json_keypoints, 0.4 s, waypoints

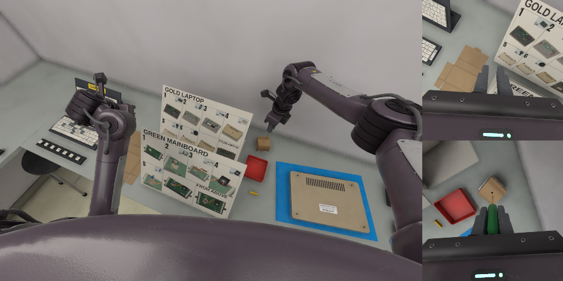R 608 -217 168, 0 0 -100, 77 -63 0, 18. L 494 331 329, 56 6 -83, 10 -99 0, 14. Base. Camera 125 6 812, 52 5 -85, 9 -100 0
{"right": {"points": [608.5, -217.2, 287.8, 593.8, -205.1, 167.8, 623.1, -229.0, 167.8]}, "left": {"points": [427.1, 323.6, 428.3, 496.1, 313.6, 329.2, 492.7, 347.5, 329.3]}, "base": [0.0, 0.0, 0.000]}

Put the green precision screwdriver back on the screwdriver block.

{"right": {"points": [609.5, -214.0, 269.7, 601.7, -207.6, 149.7, 617.3, -220.3, 149.7]}, "left": {"points": [427.3, 323.5, 428.2, 496.3, 313.7, 329.1, 492.9, 347.6, 329.2]}, "base": [0.0, -0.2, 0.000]}
